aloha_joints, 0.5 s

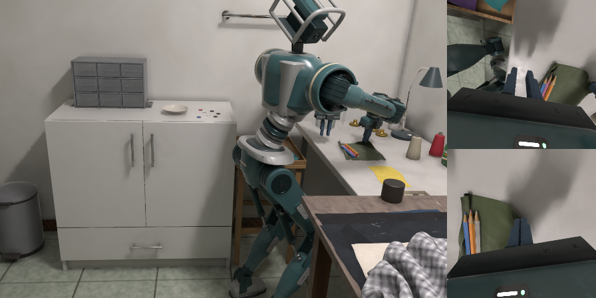R joints 71 1 -83 63 76 -78 -38, 503 75 795, -1 18 -98, 99 15 2, 2. L joints 76 47 -95 131 -108 84 -22, 312 144 822, 0 -1 -100, 95 -30 0, 19. Torso joints 347. Base. Camera -842 -1400 1416, 36 87 -35, 93 -37 4
[1.319, 0.813, -1.663, 2.281, -1.879, 1.471, -0.389, 0.18, 1.238, 0.021, -1.452, 1.102, 1.320, -1.361, -0.670, 0.01, 0.347, 0.000, 0.000, 0.000]

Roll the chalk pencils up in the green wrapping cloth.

[1.321, 0.767, -1.647, 2.133, -1.853, 1.452, -0.491, 0.18, 1.205, -0.017, -1.402, 0.984, 1.315, -1.323, -0.468, 0.01, 0.347, 0.000, 0.000, 0.000]
